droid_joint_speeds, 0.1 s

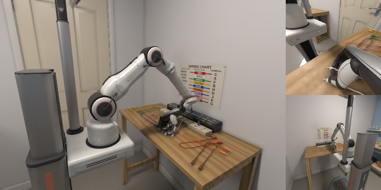R joints 2 43 93 -138 -99 95, 462 -7 -1, -38 -37 -85, -50 86 -15, 0, tips 25 52 154, 26 80 155, 9 62 97, -14 58 86, -30 57 78. Torso joints 556. Base. Camera -81 -642 472, 48 84 -24, 87 -50 1

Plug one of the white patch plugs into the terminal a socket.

[0.01, -0.26, 0.06, 0.08, -0.15, 0.06, 1.00, 0.000, 0.000, 0.000, 0.000, 0.000, 0.000, 0.000, 0.000, 0.000, 0.000, 0.000, 0.000, 0.000, 0.000, 0.000, 0.001, 0.000, 0.000, 0.00]
